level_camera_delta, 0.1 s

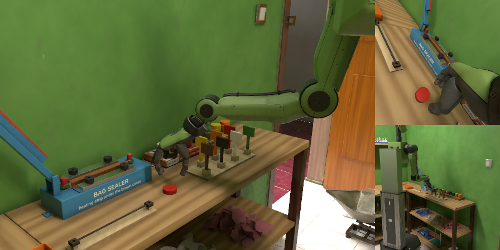R -41 461 999, 1 100 1, -98 0 20, 50, tips 15 14 124, 24 79 126, 7 80 126, -10 40 66. Base. Camera 1320, 0 30 95, 100 -1 0

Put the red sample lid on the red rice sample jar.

R495508480499496501501t500500500i500501500m500500500r500500500
